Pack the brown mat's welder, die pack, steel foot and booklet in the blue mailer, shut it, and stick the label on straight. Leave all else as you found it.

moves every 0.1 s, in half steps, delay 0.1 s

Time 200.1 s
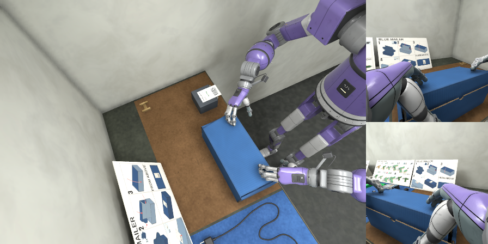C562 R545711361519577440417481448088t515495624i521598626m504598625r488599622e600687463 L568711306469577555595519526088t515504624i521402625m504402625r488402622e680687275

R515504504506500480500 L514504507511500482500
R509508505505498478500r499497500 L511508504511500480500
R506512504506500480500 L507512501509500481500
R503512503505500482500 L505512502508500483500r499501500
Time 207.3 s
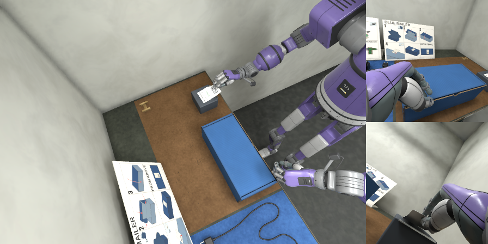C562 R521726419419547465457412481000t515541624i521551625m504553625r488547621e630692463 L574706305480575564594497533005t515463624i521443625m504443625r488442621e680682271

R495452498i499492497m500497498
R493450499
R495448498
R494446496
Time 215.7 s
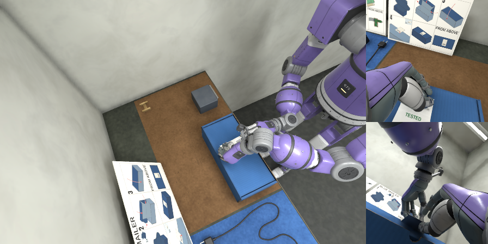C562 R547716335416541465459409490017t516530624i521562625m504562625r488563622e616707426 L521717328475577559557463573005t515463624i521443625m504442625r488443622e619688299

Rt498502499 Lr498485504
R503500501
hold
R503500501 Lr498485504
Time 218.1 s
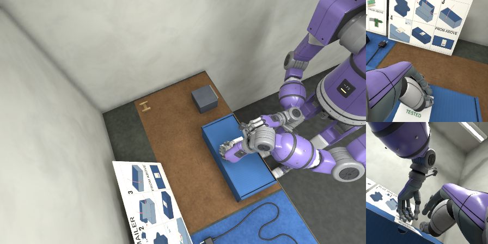C562 R553715344416542465459409490016t515532624i521562625m504562625r488563622e620706434 L522716330474576559558463573005t516463624i521443625m504442625r487435623e620689299

R511494563 L528514509r498495502
R508494551 L532514512r498497502
R504498529 L533514514r498498501
R502500510 L533514516r498498501
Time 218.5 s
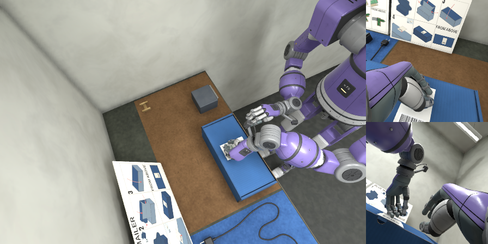C562 R555714356416542465459409490016t515532624i521562625m504562625r488563622e622702447 L528716331474577559558464573005t516463624i521443625m504442625r487437623e624691298

L535514515r499499501
L535512515r499499501e524512494
L534510513
L533508514r499498501
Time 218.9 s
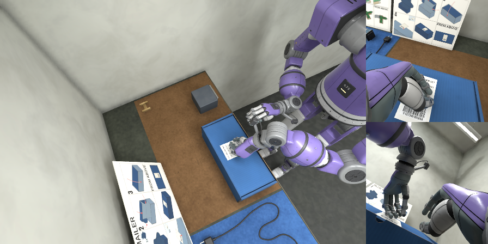C562 R555714356416542465459409490016t515532624i521562625m504562625r488563622e622701448 L534717334474577559558464573005t516463624i521443625m504442625r487440622e628694298

L532508512
L527508512
L519508507r499499501
hold
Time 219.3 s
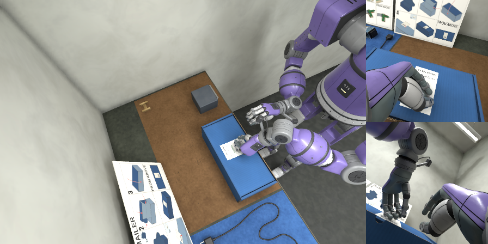C562 R555714356416541465459409490016t515532624i521562625m504562625r488563622e622701448 L539717337474577559558464573005t516463624i521443625m504442625r487441622e632695297

L503506501
Lr500498501
hold
Lr500498500
R501500502
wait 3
L497504508
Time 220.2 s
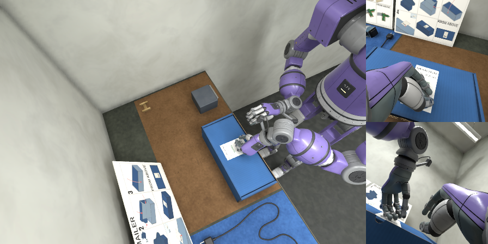C562 R555714356416541465459409490016t515532624i521562625m504562625r488563622e622701448 L540718337474577559558463573005t516463624i521443625m504442625r487442621e633696297

L492506521
L482504523
L468504512
L456504496r499496502
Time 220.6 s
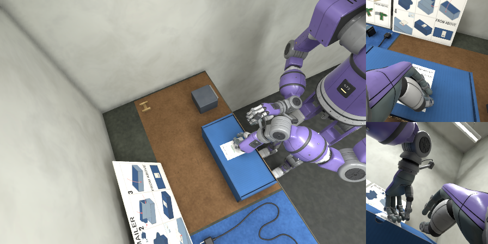C562 R556714356416541465459409490016t515532624i521562625m504562625r488563622e622701448 L537718340475577559558463573005t516463624i521443625m504442625r488443621e631696300

L451504485
R500502500 L449502479r499494503
L450502476500498500500r499493503
L450504476r499492503
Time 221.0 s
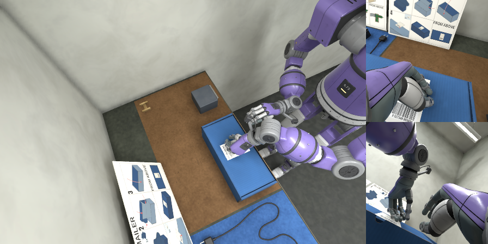C562 R556714356416541465459409490016t515532624i521562625m504562625r488563622e622701448 L528718337475577559558463573005t516463624i521443625m504442625r488446621e624693301

L451504478r499491503
L465504470r499490503
L484504459r499489503
L506506451r499489503
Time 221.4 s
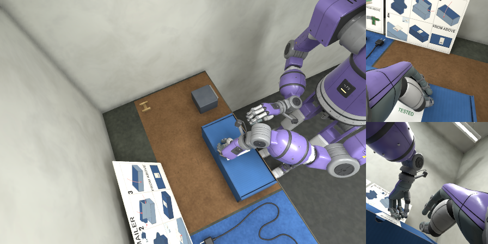C562 R556714356416541465459409490016t515532624i521562625m504562625r488563622e622701448 L519717332475577559557463573005t516463624i521443625m504442625r488445621e618689302

L523508453500500500500r499489503
L534508467
L542508492r499490504
L550510513r498491503
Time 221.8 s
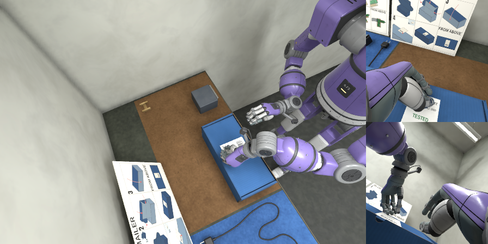C562 R556714356416541465459409490016t515532624i521562625m504562625r488563622e622701448 L524717325474577559557463573005t516463624i521443625m504442625r488441621e622689297

L553512520
L555512524r498494502
L554510522r498495502
L551510521r498496502
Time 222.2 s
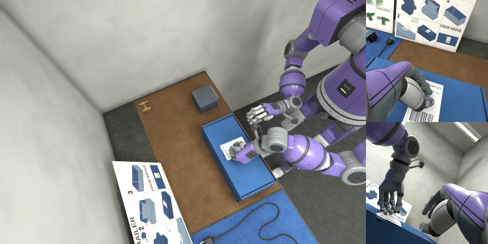C562 R556714356416542465459409490016t515532624i521562625m504562625r488563622e622701448 L534717329474577558557464573005t516463624i521443625m504442625r488439622e629693296

L546508519r498497502
L536508517r498498502
hold
Lr499498501
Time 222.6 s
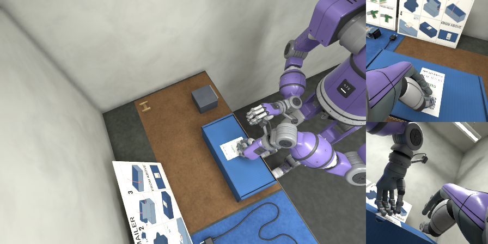C562 R556714356416541465459409490016t515532624i521562625m504562625r488563622e622701448 L542717332474577559557463573005t516463624i521443625m504442625r487440623e635696297

hold
Lr499498500
R497498508t500494500i500507500m500506500r500506500 L504496498t499507500i500494500m500494500r499492501
R490494522t500488500i500512500m500512500r500510500 L507474492t499512500i500488500m500488500r499489500
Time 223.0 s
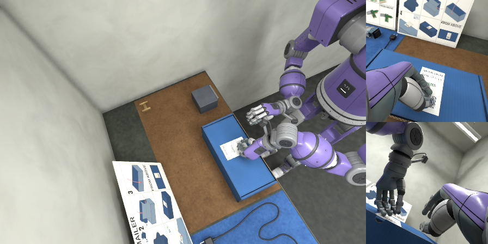C562 R556714356416541465459409490016t515531624i521562625m504563625r488563622e622701448 L542717332474577559557463573006t516463624i521443625m504442625r487440622e635697297

R481490541t500484500i500516500m500514500r500515500 L515456469t500516500i500484501m500487500r500483499
R476486559t500483500i500516500m500516500r500512500 L527452442t500518500i500483500m500486500r502488498
R471482572r500512500 L540460414t500516500i500484500m500485500r501486499e538480439
R466480581 L549466395t500511500m500488500r501491500e556476429
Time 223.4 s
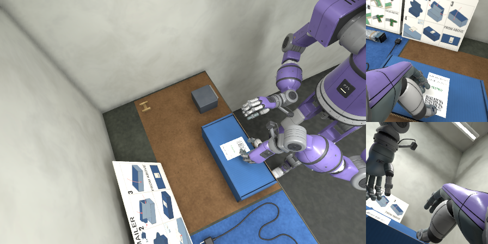C562 R551711366416542465459409490053t515513624i521581626m504581625r488579622e620697455 L546709324474577559557463573043t515483624i521423625m504425625r487423622e637695292

R464480586 L554470386e565472429
R461478590 L556470385e568468432
R465478584 L555470388
R467480574 L552472391
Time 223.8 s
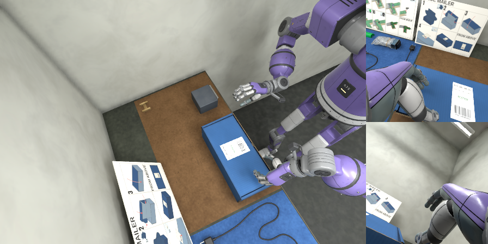C562 R544707384416542465459409490060t515509624i521584625m504584625r488585622e615685469 L557702301474577559557463573060t515491624i521416625m504416625r488415622e650690278

R475486557 L544478408
R483492540 L531484433
R489496525 L520492461
R495498513 L507496481
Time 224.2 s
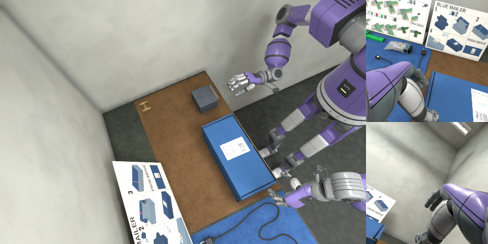C562 R539704394416542465459409490060t515509624i521584625m504584625r488585622e611675478 L566698284474577559557463573060t515491624i521416625m504416625r488415622e661683269

hold
R500500500
hold
hold
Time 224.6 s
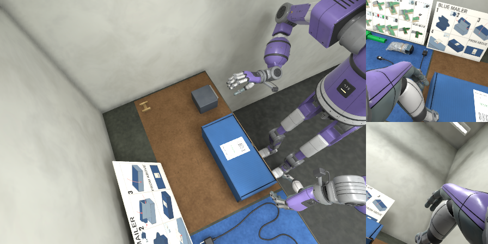C562 R539704395416542465459409490060t515509624i521584625m504584625r488585622e610673479 L566698283475577559557463573060t515491624i521416625m504416625r488415622e662682269

hold
hold
hold
hold
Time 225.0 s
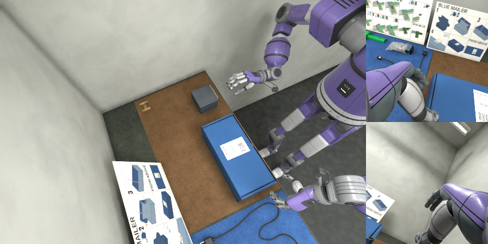C562 R539704395416542465459409490060t515509624i521584625m504584625r488585622e610674479 L566698283475577559557463573060t515491624i521416625m504416625r488415622e662682269

hold
hold
hold
hold
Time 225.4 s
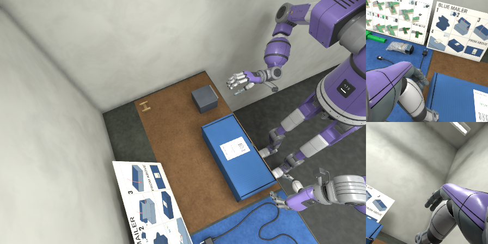C562 R539704395416542465459409490060t515509624i521584625m504584625r488585622e610674479 L566698283475577559557463573060t515491624i521416625m504416625r488415622e662682269

done
